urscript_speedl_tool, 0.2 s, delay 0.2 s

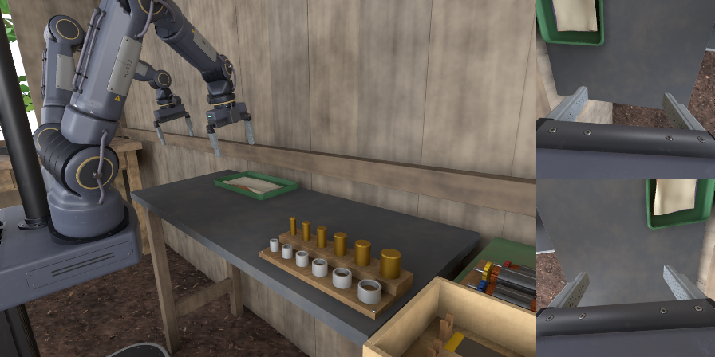R -107 146 933, 14 98 11, 77 -18 61, 110. L -370 145 1251, 14 98 10, -78 18 -61, 110. Base. Camera 359, -2 26 97, 100 6 0

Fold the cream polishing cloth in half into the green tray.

halt
